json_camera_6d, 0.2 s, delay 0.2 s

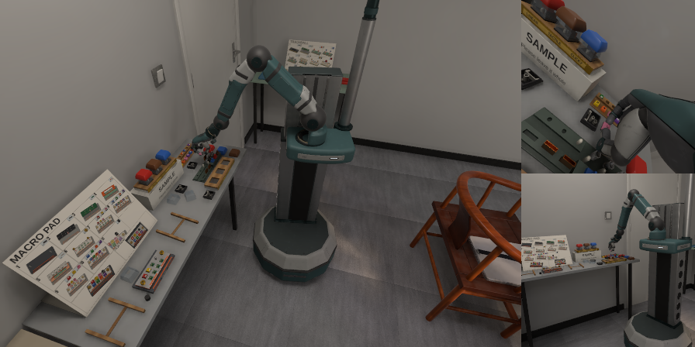R -318 -102 1426, -8 78 62, -97 -21 15, 2, tips 17 33 107, 18 57 108, 7 44 63. Base. Camera 1691, 1 -76 -65
{"arm": {"position": [-0.318, -0.102, 1.426], "rotation": [-0.247, 0.591, -0.768, -0.966, -0.214, 0.146], "gripper": 0.002, "thumb": [0.017, 0.033, 0.107], "index": [0.018, 0.057, 0.108], "middle": [0.007, 0.044, 0.063]}, "base": [0.000, 0.000, 0.000]}

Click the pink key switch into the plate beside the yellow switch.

{"arm": {"position": [-0.318, -0.103, 1.426], "rotation": [-0.247, 0.592, -0.767, -0.966, -0.214, 0.146], "gripper": 0.000, "thumb": [0.019, 0.043, 0.101], "index": [0.020, 0.050, 0.105], "middle": [0.007, 0.044, 0.063]}, "base": [0.066, 0.000, -0.015]}
